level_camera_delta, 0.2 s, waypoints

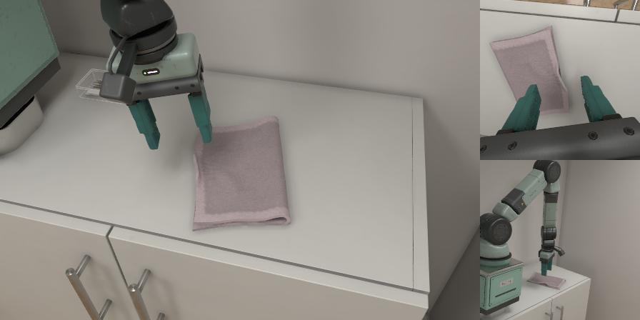R -89 360 423, 13 99 0, -99 13 0, 59. Camera 1260, -2 70 72, 100 3 0

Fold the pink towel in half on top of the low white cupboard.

R523452463500500515521
